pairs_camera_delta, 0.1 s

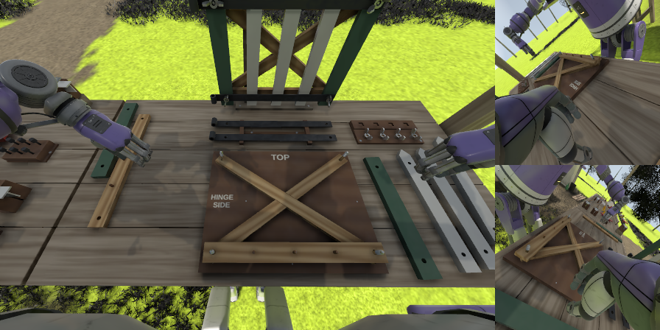R 430 18 381, 0 49 87, -100 -2 2, 20, tips 15 29 125, 24 64 126, 6 65 126, -10 40 66. L -326 -17 466, 1 50 86, -95 -26 16, 51, tips 15 -13 124, 21 -80 125, 4 -80 125, -12 -80 121. Base. Head 0 60. Camera 1332, 0 -50 -87

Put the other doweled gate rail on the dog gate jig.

R: position x=+0 y=+0 z=+0 grip=+1 thumb thumb_x=+0 thumb_y=+0 thumb_z=+0 index index_x=+0 index_y=+1 index_z=+0 middle middle_x=+0 middle_y=+0 middle_z=+0 ring ring_x=+0 ring_y=+0 ring_z=+0 | L: position x=-58 y=-26 z=+16 rotation rx=+0.1 ry=-5.2 rz=-8.2 grip=+1 thumb thumb_x=+0 thumb_y=+0 thumb_z=+0 middle middle_x=+0 middle_y=+0 middle_z=+0 ring ring_x=+0 ring_y=+0 ring_z=+0 | base forward=+0 left=+0 turn_left=+0.0 | head pan=+0.0 tilt=-0.2
